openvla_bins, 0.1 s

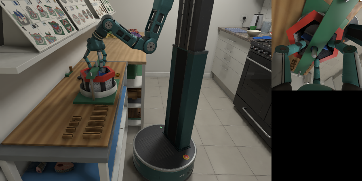R -215 -140 1005, -1 88 47, 100 3 -2, 73, tips 0 -44 152, 39 23 153, -39 23 153. Base. Camera 527, 0 -88 -47

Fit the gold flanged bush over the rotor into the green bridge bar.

129 121 127 128 129 130 103 128 128 128 128 128 128 128 127 128 128 128 128
